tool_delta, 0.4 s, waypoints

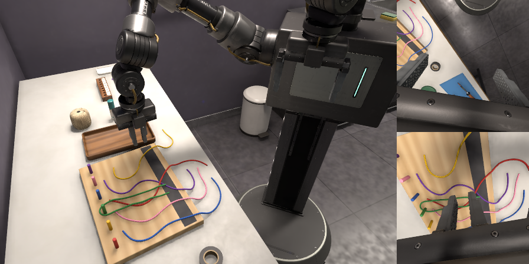R -177 564 635, 1 100 1, 88 -1 47, 19. L 236 334 541, 0 100 0, 93 0 -36, 110. Camera 743, 0 64 76, 100 0 0

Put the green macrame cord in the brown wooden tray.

R471478527501500446500 L500500500500500500500
